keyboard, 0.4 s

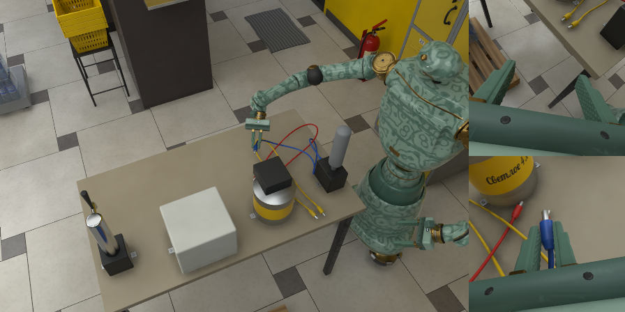R 53 1440 1181, -11 57 -81, -99 0 14, 16. L 571 1392 707, -76 57 31, 39 0 92, 78. Base. Camera 1564, -2 79 62, 100 3 0

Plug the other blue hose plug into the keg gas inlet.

R> x16 B 21 -61 6.8
